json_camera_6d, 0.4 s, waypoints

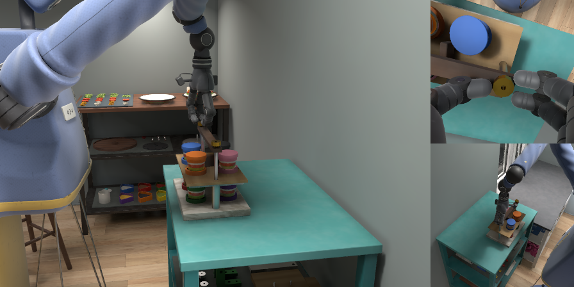R -42 -62 1379, -1 96 27, -38 -25 89, 25, tips 0 -25 158, 15 23 160, -15 23 160. Base. Camera 530, 0 -96 -27
{"arm": {"position": [-0.042, -0.062, 1.379], "rotation": [-0.926, 0.095, -0.366, -0.378, -0.255, 0.890], "gripper": 0.025, "thumb": [0.000, -0.025, 0.158], "index": [0.015, 0.023, 0.160], "middle": [-0.015, 0.023, 0.160]}, "base": [0.000, 0.000, 0.000]}

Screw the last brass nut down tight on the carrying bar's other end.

{"arm": {"position": [-0.040, -0.061, 1.380], "rotation": [-0.396, 0.241, -0.886, -0.918, -0.109, 0.381], "gripper": 0.025, "thumb": [0.000, -0.025, 0.158], "index": [0.015, 0.023, 0.160], "middle": [-0.015, 0.023, 0.160]}, "base": [0.000, 0.000, 0.000]}
